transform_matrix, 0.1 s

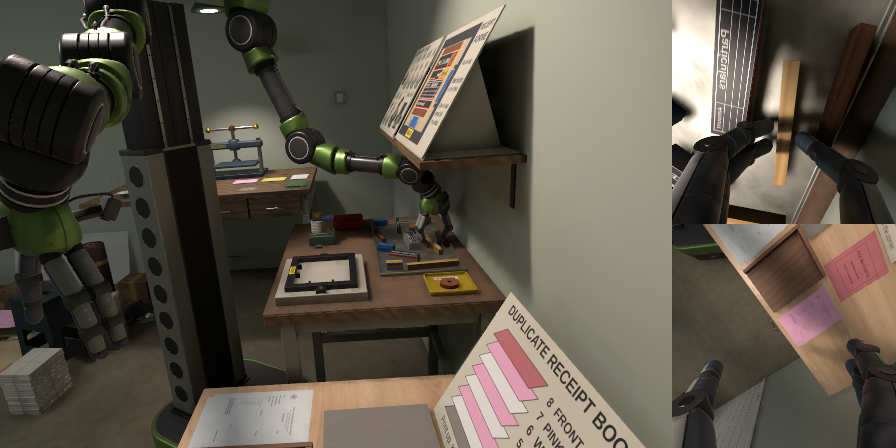R 529 -682 253, 0 0 -100, 100 0 0, 126, tips 0 -75 146, 12 74 147, -12 74 147. L 612 311 26, -4 -3 -100, 78 63 -5, 22, tips 0 20 146, 12 -19 147, -12 -19 147. Base. Camera 1013 -891 473, -50 82 -29, 86 50 -7
right matrix: 0.000 1.000 -0.003 0.529 1.000 0.000 0.002 -0.682 0.002 -0.003 -1.000 0.253; gripper: 0.126; thumb: 0.000 -0.075 0.146; index: 0.012 0.074 0.147; middle: -0.012 0.074 0.147
left matrix: -0.628 0.777 -0.040 0.612 0.778 0.627 -0.034 0.311 -0.001 -0.052 -0.999 0.026; gripper: 0.022; thumb: 0.000 0.020 0.146; index: 0.012 -0.019 0.147; middle: -0.012 -0.019 0.147
base: 0.000 0.000 0.000

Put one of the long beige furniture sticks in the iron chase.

right matrix: 0.000 1.000 -0.001 0.530 1.000 0.000 0.000 -0.682 0.000 -0.001 -1.000 0.253
left matrix: -0.628 0.777 -0.040 0.613 0.778 0.627 -0.034 0.311 -0.001 -0.052 -0.999 0.027; gripper: 0.021; thumb: 0.000 0.017 0.146; index: 0.012 -0.016 0.147; middle: -0.012 -0.016 0.147
